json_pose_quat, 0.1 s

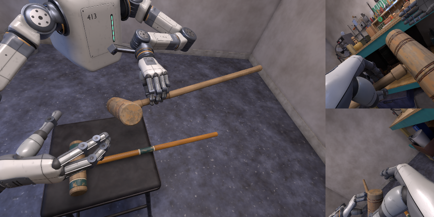R 440 -293 955, -29 96 -1, 96 29 0, 96, tips 15 -12 123, 21 106 124, 4 106 125, -13 107 122, -28 104 102. L 417 -54 856, 49 -29 -82, -75 35 -57, 21, tips 16 -31 124, 21 -67 125, 4 -66 125, -13 -66 121, -28 -63 109. Camera 671 -355 1245, -38 56 -73, 75 66 12
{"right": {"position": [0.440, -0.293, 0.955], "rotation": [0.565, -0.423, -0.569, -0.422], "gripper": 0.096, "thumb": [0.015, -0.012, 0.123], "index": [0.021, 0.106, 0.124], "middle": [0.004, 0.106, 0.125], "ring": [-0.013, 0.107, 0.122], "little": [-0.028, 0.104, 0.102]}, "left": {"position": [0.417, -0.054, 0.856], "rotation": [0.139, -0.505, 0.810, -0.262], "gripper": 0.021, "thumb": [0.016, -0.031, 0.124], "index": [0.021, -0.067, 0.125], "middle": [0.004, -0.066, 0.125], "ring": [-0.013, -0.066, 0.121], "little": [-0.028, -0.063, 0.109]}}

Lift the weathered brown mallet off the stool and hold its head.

{"right": {"position": [0.440, -0.293, 0.956]}, "left": {"position": [0.427, -0.048, 0.879], "rotation": [0.179, -0.498, 0.788, -0.313], "gripper": 0.006, "thumb": [0.016, -0.058, 0.113], "index": [0.020, -0.051, 0.120], "middle": [0.004, -0.059, 0.122], "ring": [-0.013, -0.063, 0.120]}}
